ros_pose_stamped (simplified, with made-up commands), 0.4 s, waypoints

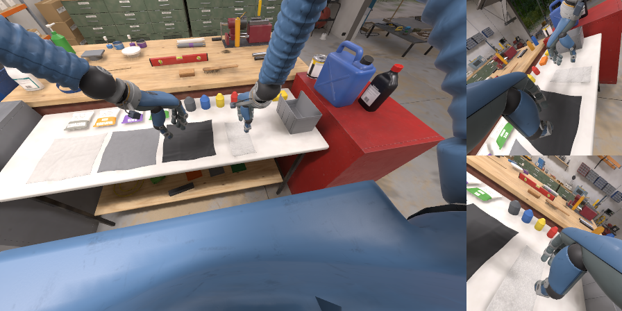R 687 -190 910, 0 0 -100, 100 0 0, 62, tips 26 31 198, 37 119 200, 7 119 200, -22 119 194. L 639 148 970, 1 0 -100, -71 71 0, 43, tips 27 -41 198, 37 -109 200, 7 -109 200, -22 -110 194. Camera 93 -13 1474, 57 -11 -81, -19 -98 0
right_pose: {position: {x: 0.6867, y: -0.1897, z: 0.9099}, orientation: {x: 0.708, y: 0.706, z: 0.002, w: 0.001}}
right_gripper: {position: 0.0622}
right_thumb: {thumb_x: 0.0258, thumb_y: 0.0306, thumb_z: 0.1978}
right_index: {index_x: 0.0369, index_y: 0.1187, index_z: 0.2000}
right_middle: {middle_x: 0.0068, middle_y: 0.1187, middle_z: 0.1998}
right_ring: {ring_x: -0.0221, ring_y: 0.1194, ring_z: 0.1937}
left_pose: {position: {x: 0.6390, y: 0.1483, z: 0.9702}, orientation: {x: -0.382, y: 0.924, z: -0.001, w: 0.003}}
left_gripper: {position: 0.0427}
left_thumb: {thumb_x: 0.0266, thumb_y: -0.0406, thumb_z: 0.1980}
left_index: {index_x: 0.0370, index_y: -0.1091, index_z: 0.1996}
left_middle: {middle_x: 0.0069, middle_y: -0.1091, middle_z: 0.1995}
left_ring: {ring_x: -0.0221, ring_y: -0.1099, ring_z: 0.1937}

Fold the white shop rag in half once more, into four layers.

right_pose: {position: {x: 0.6866, y: -0.1748, z: 0.8783}, orientation: {x: 0.705, y: 0.709, z: 0.004, w: 0.005}}
right_gripper: {position: 0.0621}
right_thumb: {thumb_x: 0.0259, thumb_y: 0.0303, thumb_z: 0.1978}
right_index: {index_x: 0.0368, index_y: 0.1188, index_z: 0.1999}
right_middle: {middle_x: 0.0069, middle_y: 0.1182, middle_z: 0.1997}
right_ring: {ring_x: -0.0220, ring_y: 0.1190, ring_z: 0.1937}
left_pose: {position: {x: 0.6390, y: 0.1486, z: 0.9701}, orientation: {x: -0.381, y: 0.924, z: -0.002, w: 0.003}}
left_gripper: {position: 0.0424}
left_thumb: {thumb_x: 0.0269, thumb_y: -0.0407, thumb_z: 0.1980}
left_index: {index_x: 0.0370, index_y: -0.1093, index_z: 0.1995}
left_middle: {middle_x: 0.0069, middle_y: -0.1097, middle_z: 0.1995}
left_ring: {ring_x: -0.0220, ring_y: -0.1103, ring_z: 0.1936}
